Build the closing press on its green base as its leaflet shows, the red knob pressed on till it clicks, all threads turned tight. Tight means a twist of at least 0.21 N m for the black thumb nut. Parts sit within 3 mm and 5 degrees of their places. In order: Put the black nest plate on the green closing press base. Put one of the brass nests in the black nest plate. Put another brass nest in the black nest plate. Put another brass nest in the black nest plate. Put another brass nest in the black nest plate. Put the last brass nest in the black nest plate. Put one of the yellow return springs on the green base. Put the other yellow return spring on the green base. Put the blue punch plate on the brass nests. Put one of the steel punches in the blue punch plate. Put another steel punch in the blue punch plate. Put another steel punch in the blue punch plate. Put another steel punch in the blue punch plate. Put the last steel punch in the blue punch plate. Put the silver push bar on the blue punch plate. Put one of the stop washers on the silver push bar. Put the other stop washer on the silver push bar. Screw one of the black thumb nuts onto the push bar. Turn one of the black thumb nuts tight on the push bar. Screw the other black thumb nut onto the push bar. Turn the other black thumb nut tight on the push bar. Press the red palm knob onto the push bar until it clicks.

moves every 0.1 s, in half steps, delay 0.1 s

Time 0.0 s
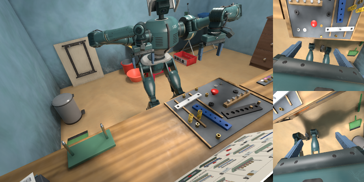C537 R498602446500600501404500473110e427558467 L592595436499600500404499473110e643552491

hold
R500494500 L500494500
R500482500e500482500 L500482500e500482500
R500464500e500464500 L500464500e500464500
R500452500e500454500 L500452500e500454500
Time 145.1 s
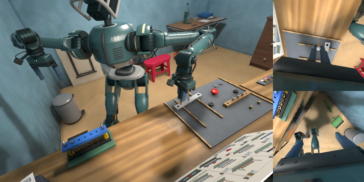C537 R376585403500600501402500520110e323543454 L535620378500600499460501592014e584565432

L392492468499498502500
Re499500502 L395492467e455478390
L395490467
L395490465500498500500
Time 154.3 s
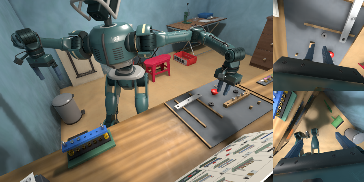C537 R376585403500600501402500520110e323543454 L609631399499600499456500590027e582571470

L607508529
L605510529
L597512527
L588518524
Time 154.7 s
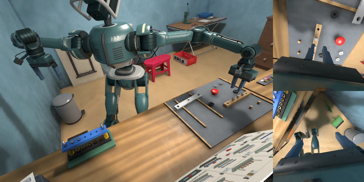C537 R376585403500600501402500520110e323543454 L628633405499600499456500590027e583570465

L574524520
L555526514
L532528507
L514526502
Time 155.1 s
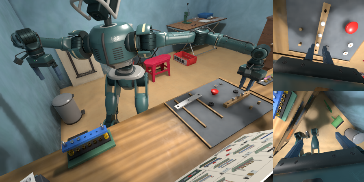C537 R376585403500600501402500520110e323543454 L640639408499600499456501590027e585571458

L506516500
hold
hold
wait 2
L500516500
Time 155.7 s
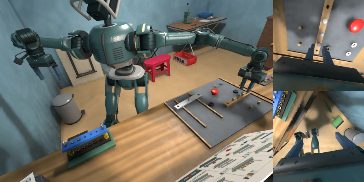C537 R376585403500600501402500520110e323543454 L641640408500600499456501590027e585572457

L500532500498500499500
L501536498
L500528500e500514496
L500514500e498512499
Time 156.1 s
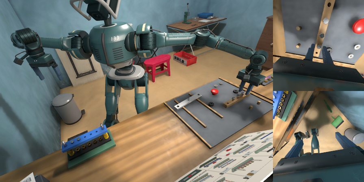C537 R376585403500600501402500520110e323543454 L641647408500600498456502590027e585574456

hold
hold
L500500500500500500481
hold
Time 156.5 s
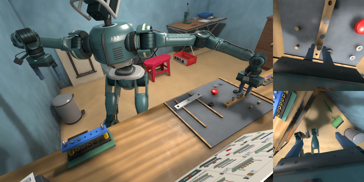C537 R376585403500600501402500520110e323543454 L641647408500600498456502590027e584575456

hold
hold
hold
hold
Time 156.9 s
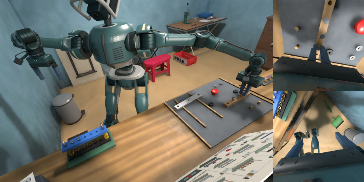C537 R376585403500600501402500520110e323543454 L641647408500600498456501590014e584575456

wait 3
L501490498
L501478498
L501472498
L498470499
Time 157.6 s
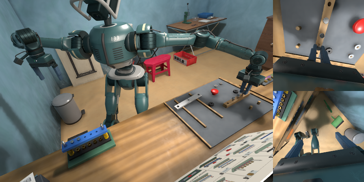C537 R376585403500600501402500520110e323543454 L641644408500600499456501590014e585573457

L496466498
L493460497
L473450493
L450442486
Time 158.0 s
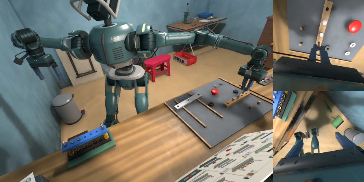C537 R376585403500600501402500520110e323543454 L638635407500600498456502590014e584571460

L424448479
L405462473
L396476470e491504533
L394486469
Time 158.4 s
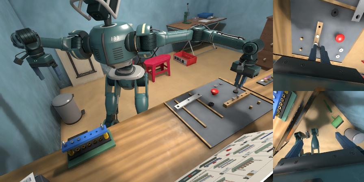C537 R376585403500600501402500520110e323543454 L619626402501600498456502590014e582569469

L394490469
L394490469501500503500
L394488469e502500496
L392488468e504506486
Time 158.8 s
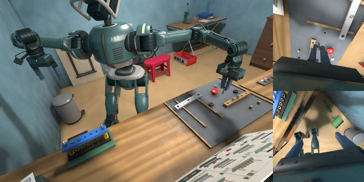C537 R376585403500600501402500520110e323543454 L597623396501600499456502590014e582569470

L392490468e506504481
L390490467e509498469
L394490469e510498461
L392488468e511496453
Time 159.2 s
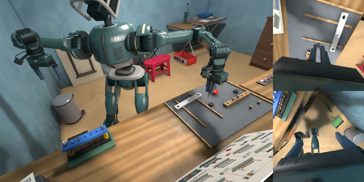C537 R376585403500600501402500520110e323543454 L574621389500600499456501590014e583569464

L392488468e511494442
L394488469e508492428
L394488469e506494422
L391488470
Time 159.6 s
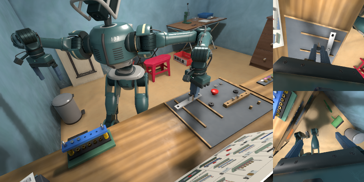C537 R376585403500600501402500520110e323543454 L551619382500600499456501590014e586568450

L394488469
L392488468
L394488469
L394488469
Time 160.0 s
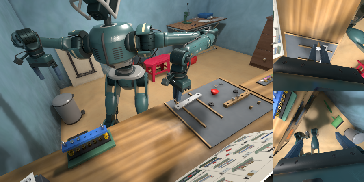C537 R376585403500600501402500520110e323542454 L528616376500600499456501590014e583564428

L394488469
L394488469
L394488469500498500500
L394488469
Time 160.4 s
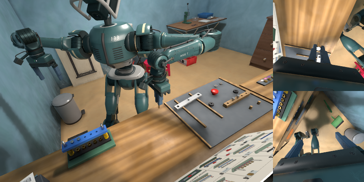C537 R376585403500600501402500520110e323542454 L506614369500600499456500590014e573561404

L394488469e424482408
L394488469e418482416
L394488469e414484425
L394490469e410486434
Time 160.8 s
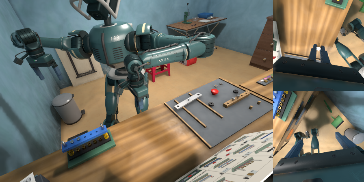C537 R376585403500600501402500520110e323542454 L483611363500600500456500590014e555557385

L394490469e403484442
L394486469
L394486469497500501500
L394488469
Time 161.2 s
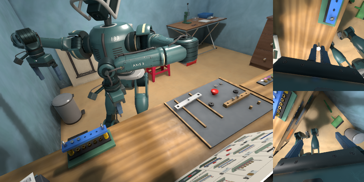C537 R376585403500600501402500520110e323543454 L460609356500600500455500590014e534554374

L394490469
L394490469
L394496469e395498491
L396506470e394500499
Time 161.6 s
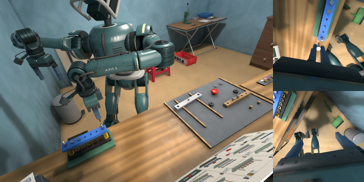C537 R376585403500600501402500520110e323543454 L438607350499600500455500589014e511554370

L409526473e405514504
L429546477e422524506
L453558483
L476556490
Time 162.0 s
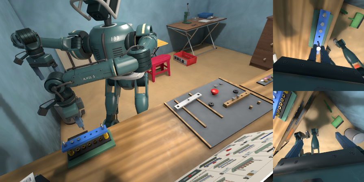C537 R375585403500600501402500520110e323543454 L421616345499600500455500590014e493558371

L492548494
L499536497499500502500
L501518498
hold
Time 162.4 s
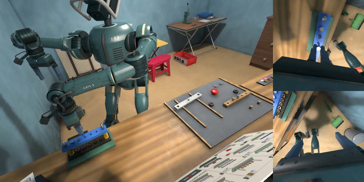C537 R376585403500600501402500520110e323543454 L420623345499600499455500589014e492562371

L500500500
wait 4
L502502501
L502506501498500499500
L503510499
L500510500499500497500
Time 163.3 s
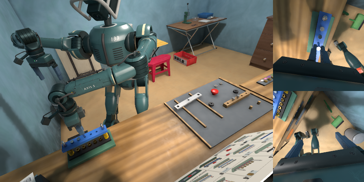C537 R376585403500600501402500520110e323543454 L420624345499600499455501589014e492563371

L500510500
L500510500
L500510500
L500510500
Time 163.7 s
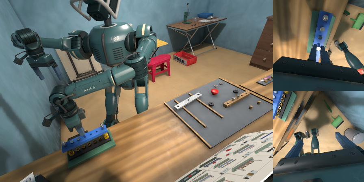C537 R376585403500600501402500520110e323543454 L420626345500600498455501589014e491564371

L500510500
L500512500
L500512500
L500510500
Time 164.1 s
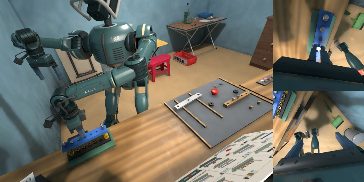C537 R376585403500600501402500520110e323543454 L420629345500600499455501589014e491565371

L500510500
L500510500
L500510500
L500510500
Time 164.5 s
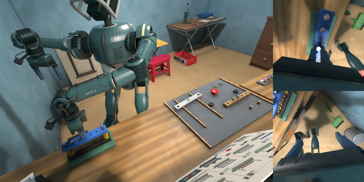C537 R376585403500600501402500520110e323543454 L420630345500600499455501589014e491567371

L500510500
L500510500
L500508500500500500510
hold
